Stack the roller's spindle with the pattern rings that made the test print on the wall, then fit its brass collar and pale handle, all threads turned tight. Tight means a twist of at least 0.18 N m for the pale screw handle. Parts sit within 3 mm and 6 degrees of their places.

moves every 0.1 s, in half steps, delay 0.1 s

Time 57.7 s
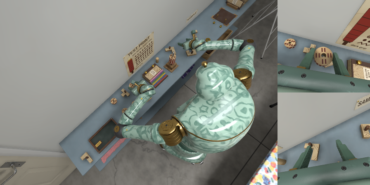C567 R564765470462561570588500548067e656723419 L468759380446564555571500570048e453742297

L587470565500528500500
L587468565501528498500
L585468563501528498500
L586470562500526500500
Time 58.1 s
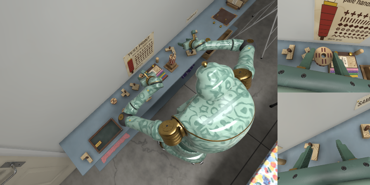C567 R564765470462561570588500548067e656723419 L489751397460564566585500552048e459742314

L588468563502526501500
L588468563503526500500
L586470562501526498500
L584470562500524500500
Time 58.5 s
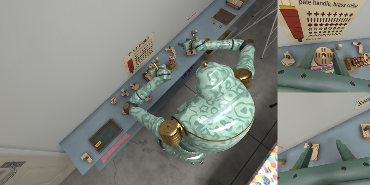C567 R564765470462561570588500548067e656723419 L506746409472564571593500537048e468738330

L584468562500524500500
L586468562501522498500
L586470562501520498500e559480554
L585474561501518498500
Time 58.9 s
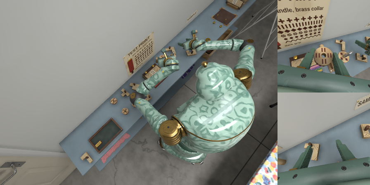C567 R564765470462561570588500548067e656723419 L525739423484564575598500521048e480732344

L582480558501516498500
L574486554503514500500
L550502537503510500500
L524514518
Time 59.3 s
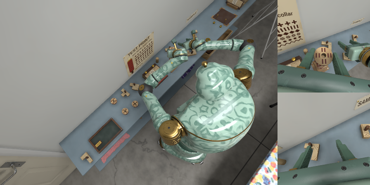C567 R564765470462561570588500548067e656723419 L540737435491564576599500511048e492728352

L508512506
L502504501
hold
L498500499
hold
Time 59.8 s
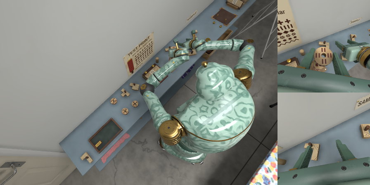C567 R564765470462561570588500548067e656723419 L541739436492563577599500511048e492728352

hold
hold
L500500497
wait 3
L500512500
L499524502
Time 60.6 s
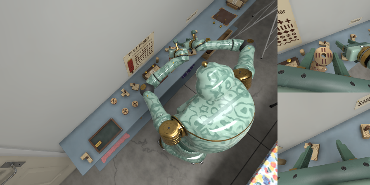C567 R564765470462561570588500548067e656723419 L541740435492564577599500511048e492729352

L499532502
L501536498
L500546497
L498554499
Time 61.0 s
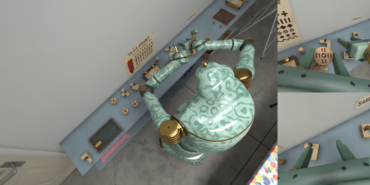C567 R564765470462561570588500548067e656723419 L541748436492563577599500511048e492733350

L500546500
L501530498
L500514497
hold
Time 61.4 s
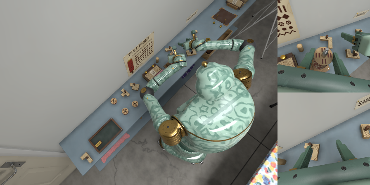C567 R564765470462561570588500548067e656723419 L541756436492563577599500511048e491736348

hold
L500500500
L500500500499500502519
hold
hold
